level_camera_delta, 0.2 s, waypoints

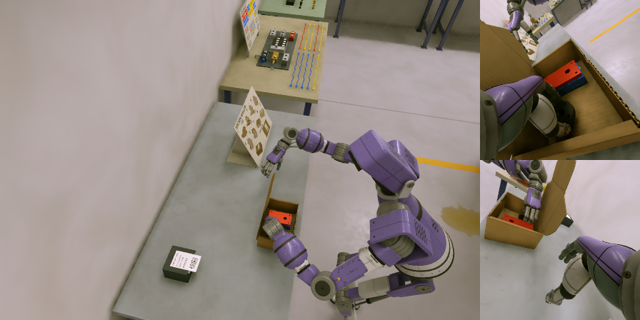R 198 1313 1235, -12 98 -12, -68 -17 -71, 75, tips 15 2 124, 21 91 125, 4 92 125, -12 92 121. L 179 1395 907, -3 100 0, -7 0 -100, 46, tips 15 -17 124, 21 -79 125, 4 -78 125, -13 -72 121. Base. Camera 2202, 1 71 71, 100 -2 0

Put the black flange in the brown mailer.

R500500500500499500501t500500500i501500501m500500500r500500500 L499520500500500500486t504462488i499526494m500514496r500500500 B500500500
